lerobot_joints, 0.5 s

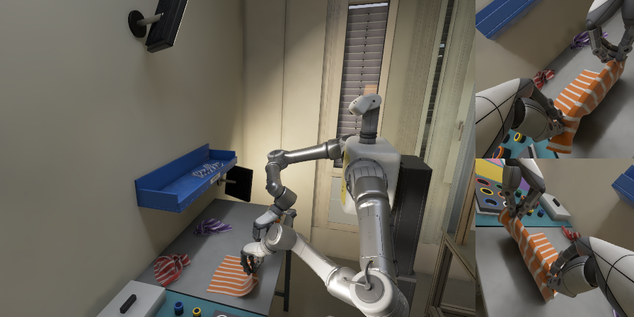R joints 74 19 -83 108 -146 73 -103, 450 145 129, 3 2 -100, 82 57 4, 0, tips 19 51 133, 24 68 135, 7 59 136, -11 58 132. L joints -7 67 -28 138 20 -55 47, 449 332 129, 7 -2 -100, -96 26 -7, 0, tips 17 -44 135, 28 -54 136, 6 -53 135, -11 -51 132. Torso joints 851. Base. Camera 216 1178 831, 31 -91 -28, -95 -32 -1
{"right_j1.pos": 74.2, "right_j2.pos": 18.9, "right_j3.pos": -82.8, "right_j4.pos": 108.4, "right_j5.pos": -145.7, "right_j6.pos": 72.7, "right_j7.pos": -102.6, "right_grip.pos": 0, "right_thumb_x.pos": 18.8, "right_thumb_y.pos": 51.4, "right_thumb_z.pos": 133.1, "right_index_x.pos": 24.4, "right_index_y.pos": 67.6, "right_index_z.pos": 135.0, "right_middle_x.pos": 6.5, "right_middle_y.pos": 59.5, "right_middle_z.pos": 136.0, "right_ring_x.pos": -11.4, "right_ring_y.pos": 57.6, "right_ring_z.pos": 131.6, "left_j1.pos": -6.8, "left_j2.pos": 67.5, "left_j3.pos": -27.7, "left_j4.pos": 138.4, "left_j5.pos": 20.5, "left_j6.pos": -55.0, "left_j7.pos": 47.5, "left_grip.pos": 0, "left_thumb_x.pos": 17.3, "left_thumb_y.pos": -43.7, "left_thumb_z.pos": 135.0, "left_index_x.pos": 28.4, "left_index_y.pos": -54.5, "left_index_z.pos": 135.9, "left_middle_x.pos": 5.9, "left_middle_y.pos": -52.9, "left_middle_z.pos": 135.2, "left_ring_x.pos": -11.3, "left_ring_y.pos": -51.4, "left_ring_z.pos": 131.7, "t1.pos": 851.4, "forward.pos": 0.0, "left.pos": 0.0, "turn_left.pos": 0.0}

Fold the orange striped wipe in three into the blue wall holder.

{"right_j1.pos": 79.7, "right_j2.pos": 21.8, "right_j3.pos": -77.4, "right_j4.pos": 109.3, "right_j5.pos": -141.2, "right_j6.pos": 76.0, "right_j7.pos": -102.0, "right_grip.pos": 0, "right_thumb_x.pos": 19.8, "right_thumb_y.pos": 68.4, "right_thumb_z.pos": 125.2, "right_index_x.pos": 23.7, "right_index_y.pos": 57.9, "right_index_z.pos": 132.0, "right_middle_x.pos": 5.7, "right_middle_y.pos": 51.2, "right_middle_z.pos": 132.7, "right_ring_x.pos": -11.4, "right_ring_y.pos": 57.6, "right_ring_z.pos": 131.6, "left_j1.pos": 3.5, "left_j2.pos": 71.7, "left_j3.pos": -26.0, "left_j4.pos": 141.5, "left_j5.pos": 29.1, "left_j6.pos": -61.6, "left_j7.pos": 51.5, "left_grip.pos": 0, "left_thumb_x.pos": 19.8, "left_thumb_y.pos": -67.4, "left_thumb_z.pos": 125.3, "left_index_x.pos": 21.6, "left_index_y.pos": -39.9, "left_index_z.pos": 129.8, "left_middle_x.pos": 5.6, "left_middle_y.pos": -46.3, "left_middle_z.pos": 131.8, "left_ring_x.pos": -11.3, "left_ring_y.pos": -51.4, "left_ring_z.pos": 131.7, "t1.pos": 852.5, "forward.pos": 0.1, "left.pos": 0.0, "turn_left.pos": 0.0}
